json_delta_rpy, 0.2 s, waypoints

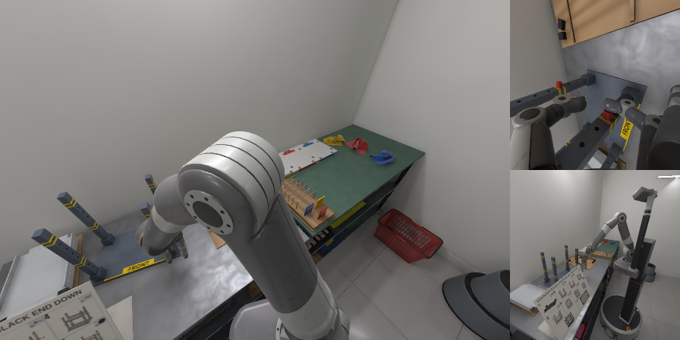R 504 387 154, 62 17 -76, -76 -10 -64, 27, tips 0 -26 157, 30 124 157, 0 24 160, -30 122 159. Base. Camera 23 138 806, 75 -17 -64, -22 -97 0

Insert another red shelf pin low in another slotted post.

{"arm": {"position": {"x": -1.0, "y": 4.5, "z": -0.2}, "rotation": {"roll": 0.1, "pitch": -0.1, "yaw": 0.0}, "grip": 0.18, "thumb": {"thumb_x": 0.0, "thumb_y": 0.1, "thumb_z": 0.1}, "index": {"index_x": 0.0, "index_y": 0.1, "index_z": -0.1}, "middle": {"middle_x": 0.0, "middle_y": 0.1, "middle_z": -0.1}, "ring": {"ring_x": 0.0, "ring_y": 3.7, "ring_z": -3.6}}, "base": {"forward": 0.2, "left": 0.0, "turn_left": 0.0}}
